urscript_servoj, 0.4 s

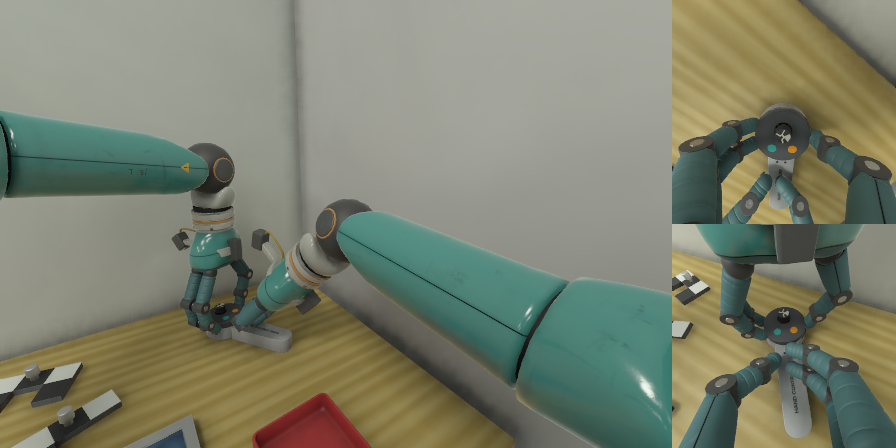R joints 60 -4 -26 48 48 -55 52, 573 174 824, 27 66 -70, 93 -38 1, 3, tips 0 -11 145, 12 9 146, -12 9 146. L joints 73 33 -60 44 -106 82 7, 599 226 813, 0 1 -100, 95 -30 0, 51, tips 0 34 145, 12 -34 146, -12 -33 146. Torso joints 487. Base. Camera 200 7 1090, 95 8 -29, 8 -100 0
servoj([1.0440, -0.0700, -0.4522, 0.8389, 0.8392, -0.9533, 0.9146]) # right
rq_move(249) # right
set_thumb([0.000, -0.011, 0.145]) # right
set_index([0.012, 0.009, 0.146]) # right
set_middle([-0.012, 0.009, 0.146]) # right
servoj([1.2751, 0.5674, -1.0543, 0.7741, -1.8572, 1.4275, 0.1192]) # left
rq_move(153) # left
set_thumb([0.000, 0.034, 0.145]) # left
set_index([0.012, -0.034, 0.146]) # left
set_middle([-0.012, -0.033, 0.146]) # left
set_torso([0.487])
set_base([0.000, 0.000, 0.0000])

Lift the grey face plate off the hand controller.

servoj([1.0498, -0.0777, -0.4496, 0.8012, 0.8484, -0.9409, 0.8944]) # right
rq_move(234) # right
set_index([0.012, 0.009, 0.147]) # right
set_middle([-0.012, 0.025, 0.152]) # right
servoj([1.2844, 0.5886, -1.0497, 0.8082, -1.8520, 1.4441, 0.1343]) # left
rq_move(184) # left
set_thumb([0.000, 0.004, 0.135]) # left
set_index([0.012, -0.011, 0.141]) # left
set_middle([-0.012, -0.011, 0.141]) # left
set_torso([0.486])
set_base([0.000, 0.000, 0.0001])
